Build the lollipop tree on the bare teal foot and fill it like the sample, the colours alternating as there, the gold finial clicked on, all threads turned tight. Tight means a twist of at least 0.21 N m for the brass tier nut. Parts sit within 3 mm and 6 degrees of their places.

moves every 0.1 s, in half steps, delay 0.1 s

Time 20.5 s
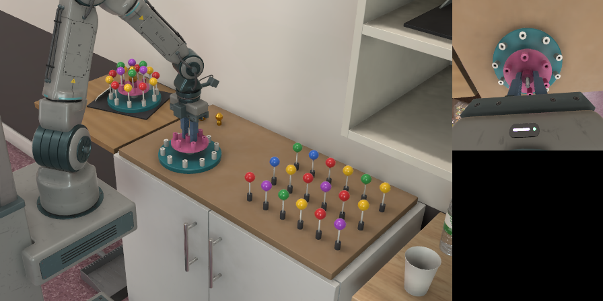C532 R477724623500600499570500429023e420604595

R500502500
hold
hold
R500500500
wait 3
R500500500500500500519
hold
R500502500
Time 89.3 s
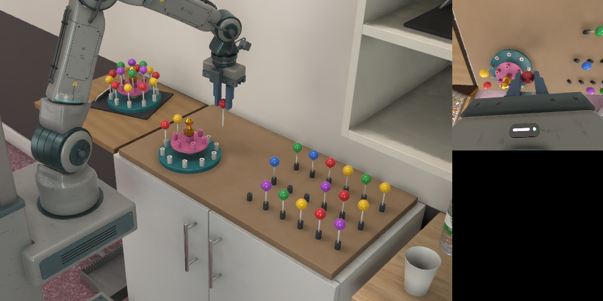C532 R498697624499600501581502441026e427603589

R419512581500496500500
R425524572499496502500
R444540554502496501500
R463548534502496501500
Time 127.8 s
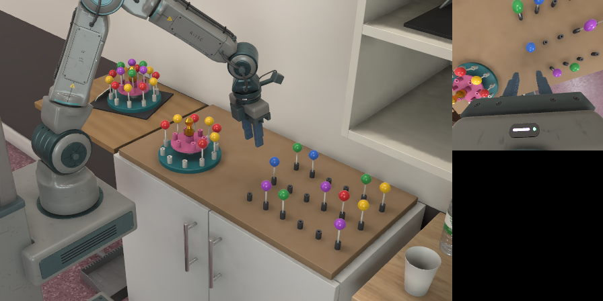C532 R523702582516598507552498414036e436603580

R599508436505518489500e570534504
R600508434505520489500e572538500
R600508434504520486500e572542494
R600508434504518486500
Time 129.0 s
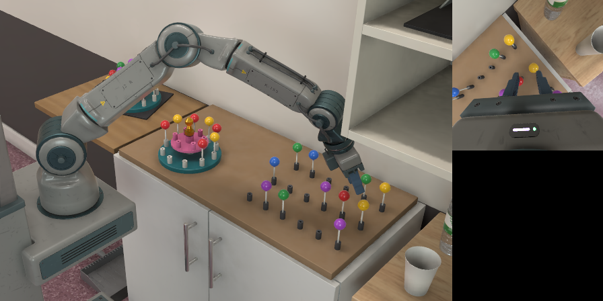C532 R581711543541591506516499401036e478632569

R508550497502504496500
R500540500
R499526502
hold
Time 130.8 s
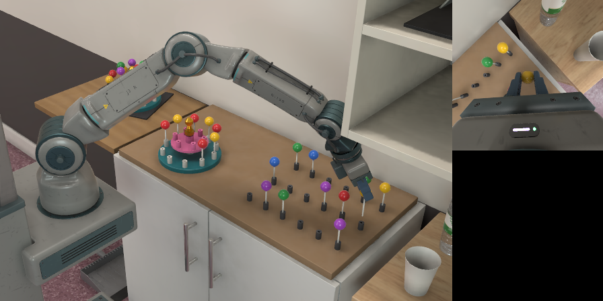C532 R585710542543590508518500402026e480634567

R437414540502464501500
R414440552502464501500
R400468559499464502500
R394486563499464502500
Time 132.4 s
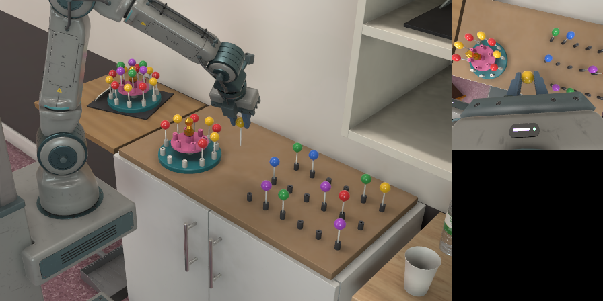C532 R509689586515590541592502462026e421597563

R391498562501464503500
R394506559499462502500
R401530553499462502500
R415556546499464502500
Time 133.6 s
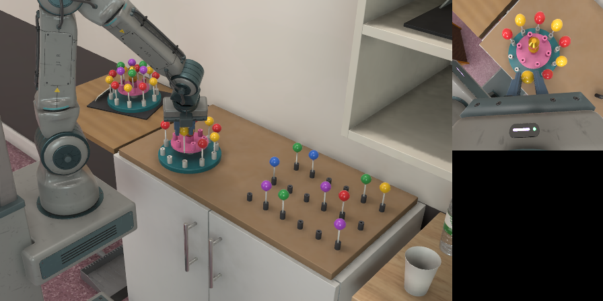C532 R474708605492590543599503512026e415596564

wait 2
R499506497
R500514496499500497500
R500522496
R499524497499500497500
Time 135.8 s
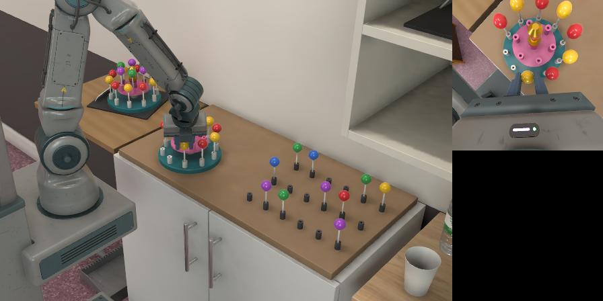C532 R473719604493590543599502512026e423598567

hold
hold
hold
R500494500
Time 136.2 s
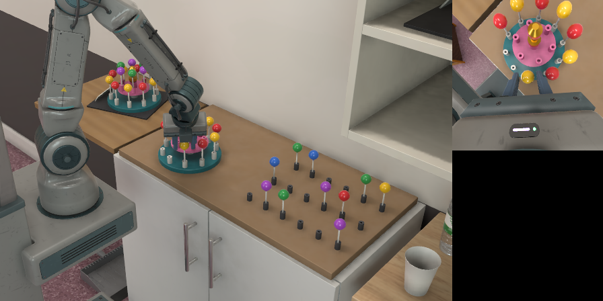C532 R473719604493590543599502512037e423598567

R500476500
R503450497497504501500
R511422494496510500500
R528412486493516501500
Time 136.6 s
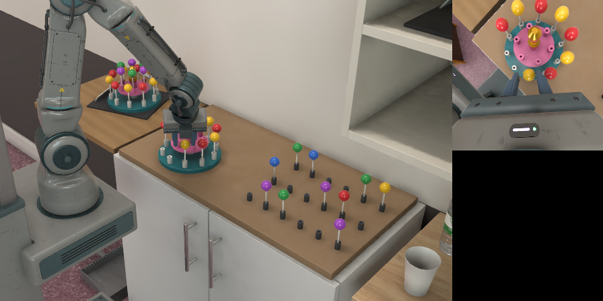C532 R474714604494590542599502511037e419597566

R556424472493520501500
R581450459492524503500
R598480451492524503500
R604502447492522503500
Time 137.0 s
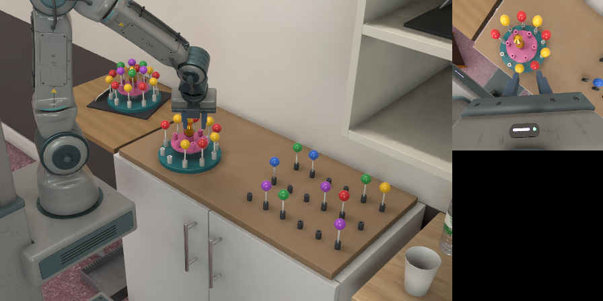C532 R483700599498592538600503498037e413596563

R604514445493522501500
R604516445493524501500
R604514445493524501500
R604516447491522501500
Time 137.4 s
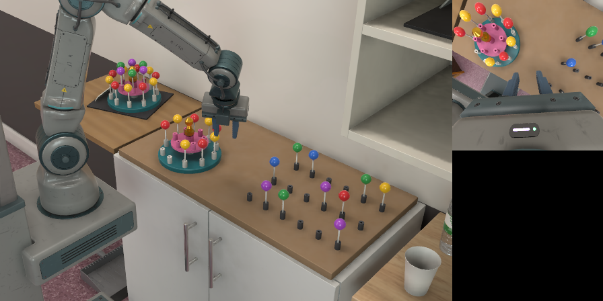C532 R504701588502594533598505481037e428599567

R604516445491522501500
R602516446491524501500
R603514444493524501500
R602516446493524501500
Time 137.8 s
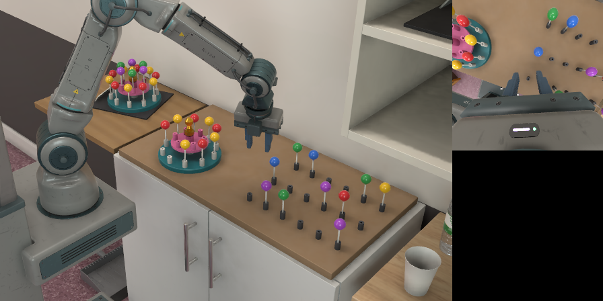C532 R525704577505596527594504466037e445605569

R604516447493524501500
R604516447491524501500
R604514445491522501500
R603516444491522501500
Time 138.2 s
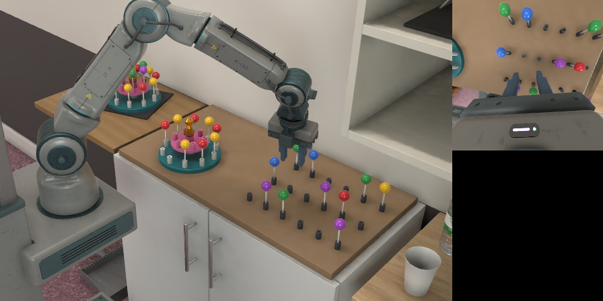C532 R546707566508598521587504451037e462616570

R602518446493524501500
R596524450493522501500
R582532457493520501500
R562540468494516499500
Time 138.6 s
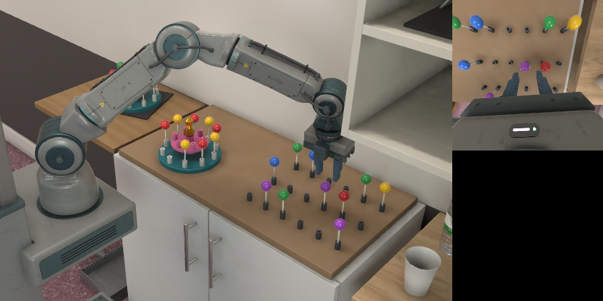C532 R566711555509599514578502437037e478631567

R534546482496510498500
R512546492498504499500
R501538498
R500526500
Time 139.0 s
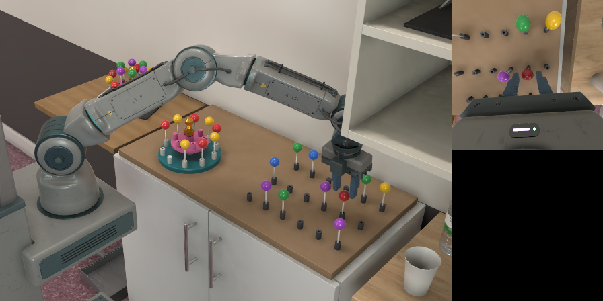C532 R575719551509599510573500432037e486642565

R499512502
R499504502
hold
hold
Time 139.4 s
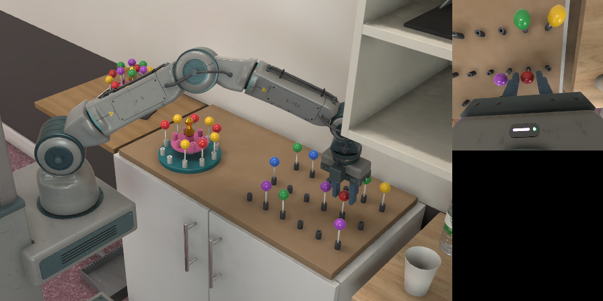C532 R575723551509599510573500432037e486643565

R500500500500500500484
hold
hold
hold
R500492500
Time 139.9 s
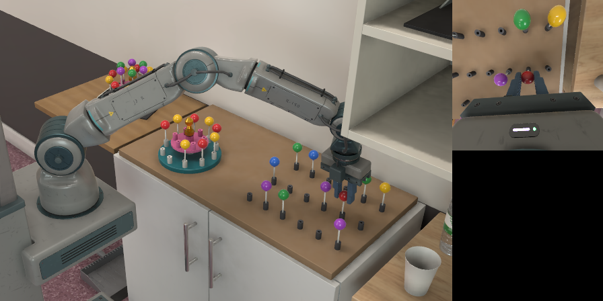C532 R575723551509599510573500432026e486643565

R500476500
R498452499500498500500e492488503
R496424500500494500500e488480502
R486406507500488500500
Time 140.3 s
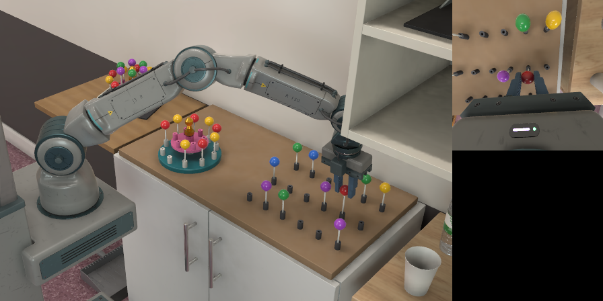C532 R574717550509599510573500432026e485642565

R468400519500484500500
R443410530502480501500
R420434544501480503500
R404460550499480502500
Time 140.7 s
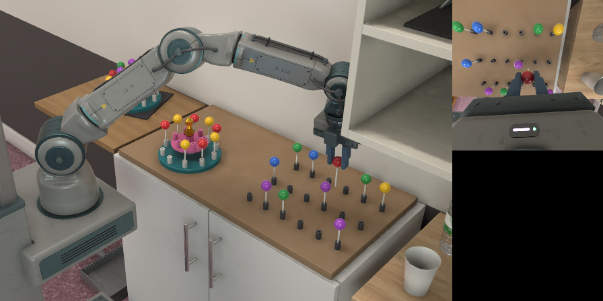C532 R567698555508599512581500441026e478632567

R397480558499480502500
R393488556501480503500
R394492554501480503500
R394492554501480503500
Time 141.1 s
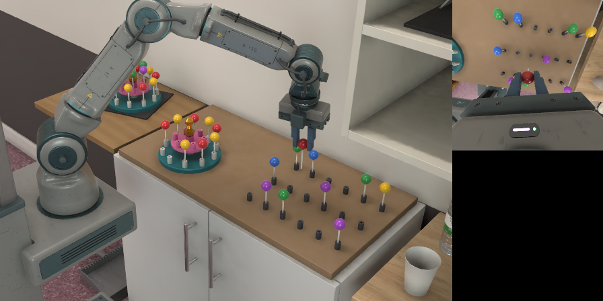C532 R546694566506599513588501453026e461615572

R393492556499480502500
R395492557499480502500
R395492557500480500500
R393492556501480503500
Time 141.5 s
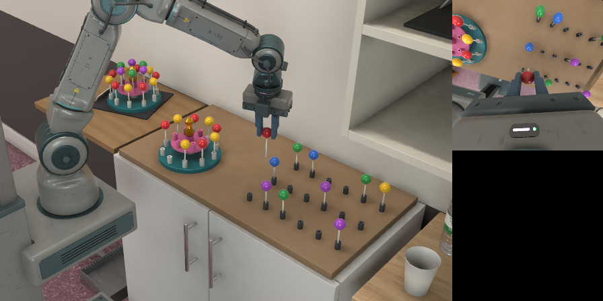C532 R525693577503599513594501466026e442605572

R393492556501480503500
R395492557501480503500
R395492557499478502500
R393492556499480502500
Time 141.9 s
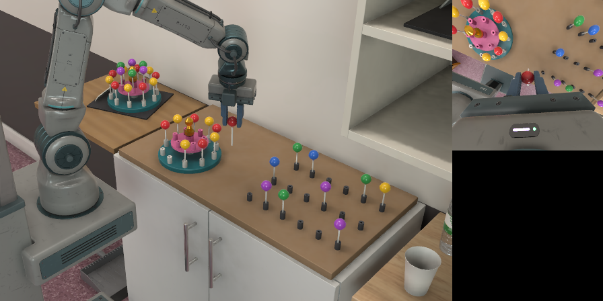C532 R503691588501599514598502479026e425598569

R393492556499480502500
R394494554501480503500
R393498556501480503500
R398510554501480503500
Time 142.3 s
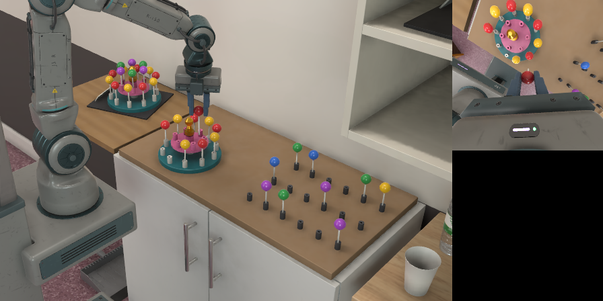C532 R482690599498599514600503493026e410596562

R407536549502480501500
R424560539501480503500
R452576525499482502500
R477572512499486502500
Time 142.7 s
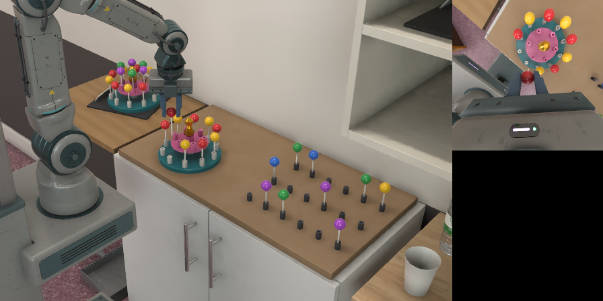C532 R463700609495599513600504509026e404596560

R494556504
R500534500
R500514500
R500504500
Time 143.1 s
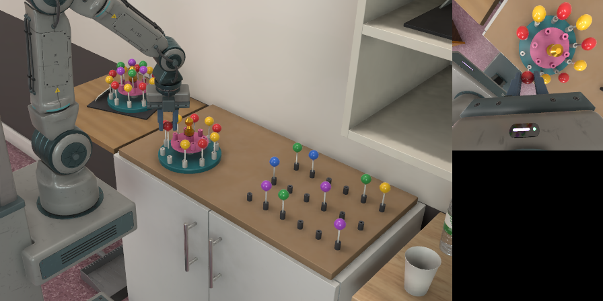C532 R463708609494599513599504512026e408596563

hold
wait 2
R502506496501500498500
R502514494502500496500
R502522494
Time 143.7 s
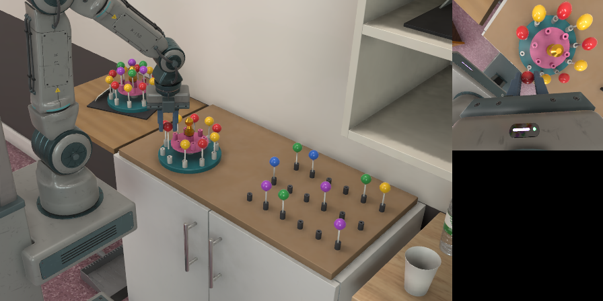C532 R463709609495599513599504512026e408596563

R501524498
R500524500
R500524500
R500526500
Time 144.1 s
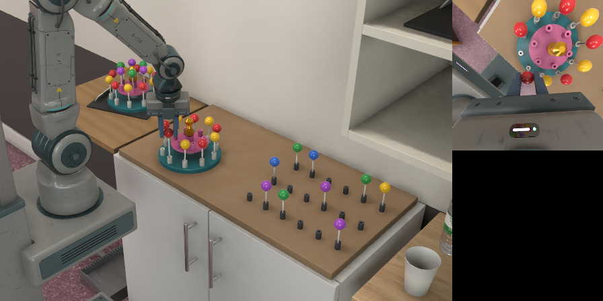C532 R463713609496599514599502512026e411596565

R500526500
R500522500
R501516498
R500508500
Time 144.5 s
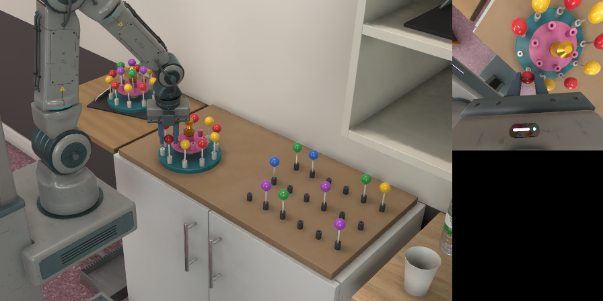C532 R463718609496599514599502512026e414597568

hold
hold
R500500500
hold
R500500500500500500510
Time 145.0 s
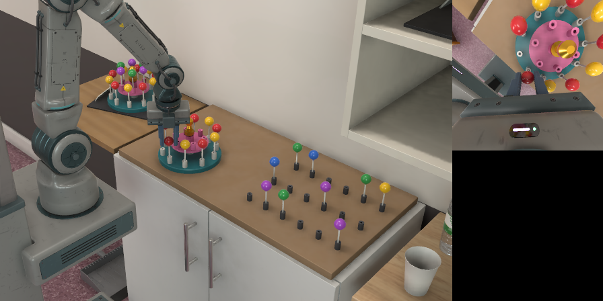C532 R463720609496599514599502512026e415597569

hold
hold
hold
R500488500
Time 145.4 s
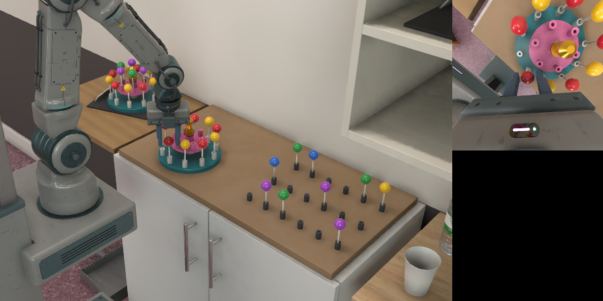C532 R463720609496599514599502512036e415597569

R501468498
R508442497503506499500
R520420493503518497500
R546418485504526495500
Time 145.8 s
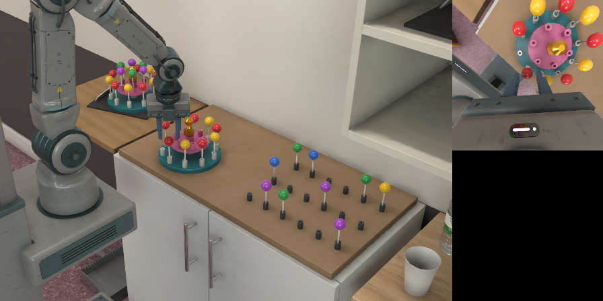C532 R464712608497599515600502509036e411596565

R576438474504532495500
R602468466506534496500
R614492462506536496500
R618504459507534494500
